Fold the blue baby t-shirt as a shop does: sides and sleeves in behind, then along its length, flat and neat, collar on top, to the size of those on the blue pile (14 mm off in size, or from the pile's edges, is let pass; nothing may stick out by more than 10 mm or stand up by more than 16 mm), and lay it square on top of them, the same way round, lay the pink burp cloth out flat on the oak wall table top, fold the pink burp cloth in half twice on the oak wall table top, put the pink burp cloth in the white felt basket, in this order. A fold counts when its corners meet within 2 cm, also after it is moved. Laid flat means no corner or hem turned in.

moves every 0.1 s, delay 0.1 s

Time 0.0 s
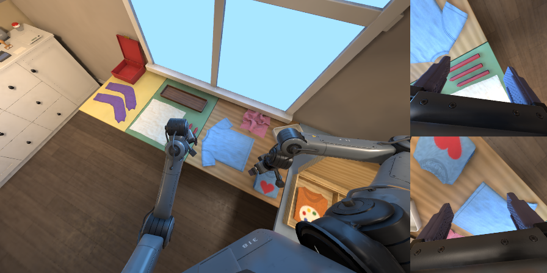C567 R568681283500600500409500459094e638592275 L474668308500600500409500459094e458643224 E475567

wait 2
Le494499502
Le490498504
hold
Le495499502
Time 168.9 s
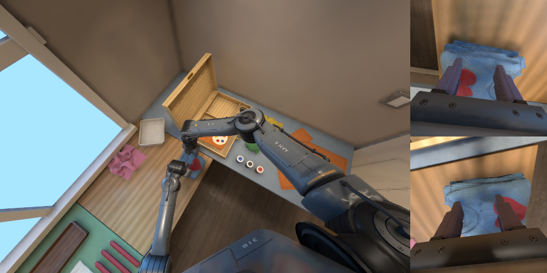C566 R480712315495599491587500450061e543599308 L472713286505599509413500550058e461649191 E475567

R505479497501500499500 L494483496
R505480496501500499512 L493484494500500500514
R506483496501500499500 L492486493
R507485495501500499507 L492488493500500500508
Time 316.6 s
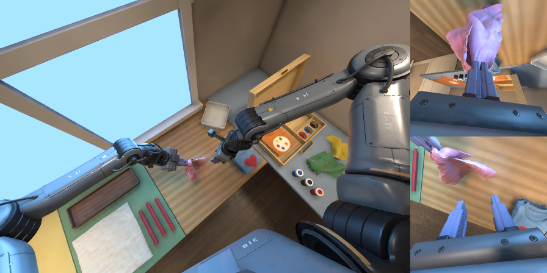C566 R511656292470596498547516587044e594555312 L474668286556583501497501600002e388582234 E475567

R504506506493513498500e502503500 L495495491498494509500
R503507505493512498500 L496495490498494509500
R502508505492512499500 L495496490498494508500
R503509504492513499500 L495497488498494508500
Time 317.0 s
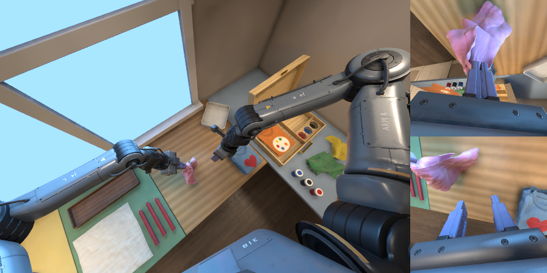C566 R512660295472596493561523576044e595557312 L472668282546589503488503599002e388580234 E475567

R502509505492513498500 L496496489498494508500
R502509505492512498500 L496496490498494508500
R501509504493512499500 L495496490498494509500
R501510503493513499500 L496497489497494509500
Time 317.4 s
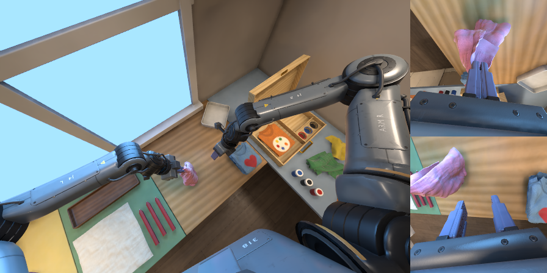C566 R513665297472595486576531557044e597561312 L469666277532594505477503597002e388576236 E475567

R501510503492513498500 L497497491498493508500
R500509503492512498503 L497496492498493508500
R500509503493512498500 L497496492498494507500
R500509502493512498500 L498495494498494506500
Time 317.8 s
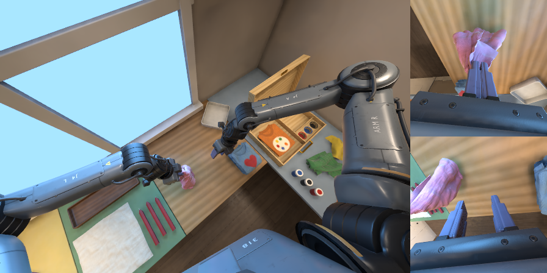C567 R513668298472594481585534540044e597564312 L468664274522598504468503595002e390574238 E475567

R499509501492513499500 L498495494498494506500
R499509501492513499500e500505500 L498495494498494506500
R499509500492512498500 L499495493498494505500e507491509
R498508500492512498500 L498495494498495505500
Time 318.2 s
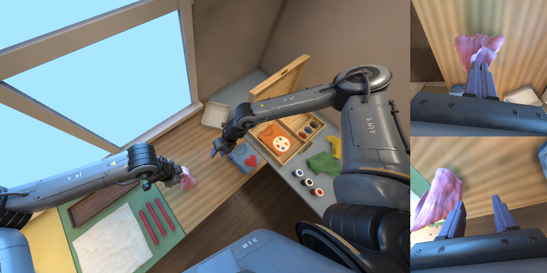C566 R513672298470592476592535518047e597567312 L467662271513599503460502591002e393572242 E475567

R498509500492513499500 L498495496498495505500
R499510500492513499500 L499496496498494505500e510489510
R499510499492512498500 L499497496498494505500e512485512
R497510500492512498500 L498498497498494505500e511487511
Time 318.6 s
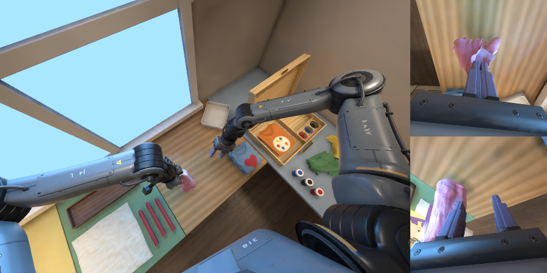C566 R513680299467589470594534496047e598575313 L468664268505600501451501587002e399571245 E475567

R497510500492512498500 L499499499499496504500
R498511500492512498500 L500500500499498502500e505492505
R498511499493512499500 L500500500e502494502
R497510499493512499500 Le500498500
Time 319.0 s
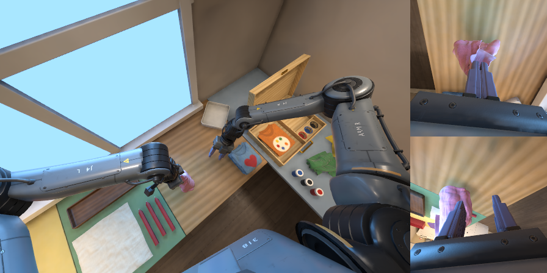C566 R511681298463586466592529474047e596575311 L466659268500600500447500585002e401562250 E475567

R497511499492512498500
R496511499492512498500
R497511499493512499500
R497511498493512499503
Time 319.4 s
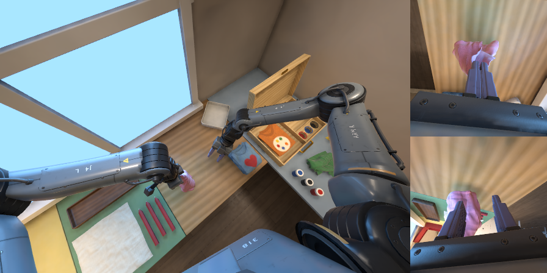C566 R511690298459583463586523455047e597584312 L468663268500600499446500584002e403566249 E475567

R496511499492512498500
R496511499492511498500
R496512498493511499500
R496512497493512499500
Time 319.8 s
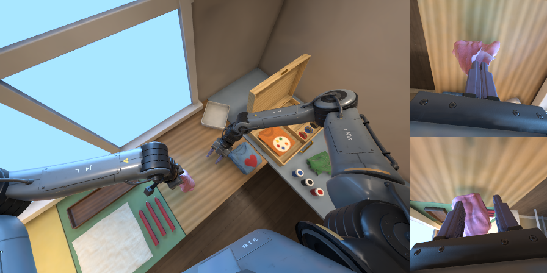C566 R509695297454580461577514438050e597589311 L468663268500600500446500584002e403566249 E475567

R495511497493511498500
R495510498494510498500
R497507499496506500500
R500503500499502500500
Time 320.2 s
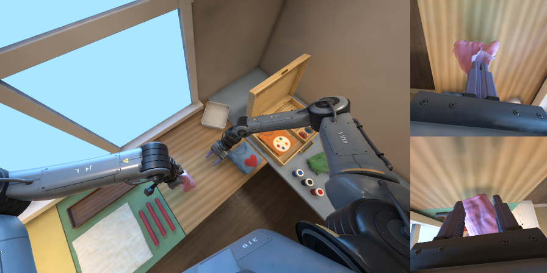C566 R507700296450577461567506426050e597595309 L467663268500600499446500584002e403566249 E475567

hold
R500499500500500500500
hold
hold
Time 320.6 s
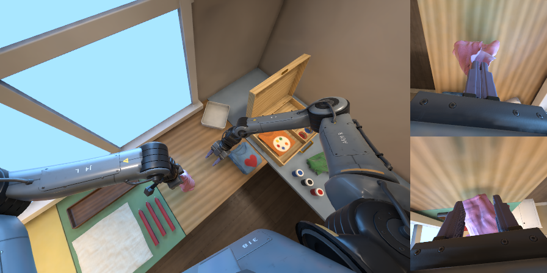C566 R507700296449577461566506425050e597595309 L468663268500600499446500584002e403566249 E475567

hold
hold
hold
hold
hold
